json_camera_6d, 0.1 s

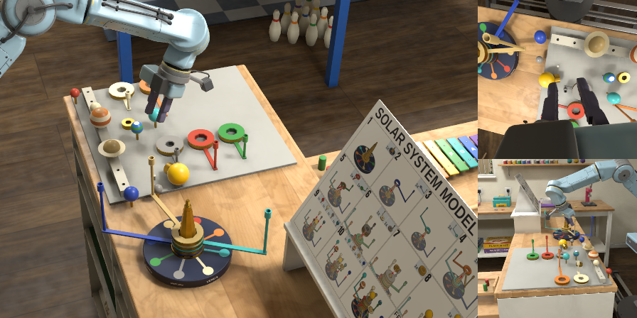R -170 -94 1716, -34 87 37, -69 -49 53, 28. Base. Camera 1236, 4 -75 -66
{"arm": {"position": [-0.170, -0.094, 1.716], "rotation": [-0.644, 0.071, -0.762, -0.686, -0.494, 0.534], "gripper": 0.028}, "base": [0.000, 0.000, 0.000]}

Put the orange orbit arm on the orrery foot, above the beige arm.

{"arm": {"position": [-0.171, -0.124, 1.758], "rotation": [-0.687, 0.165, -0.708, -0.676, -0.501, 0.540], "gripper": 0.028}, "base": [0.000, 0.000, 0.000]}
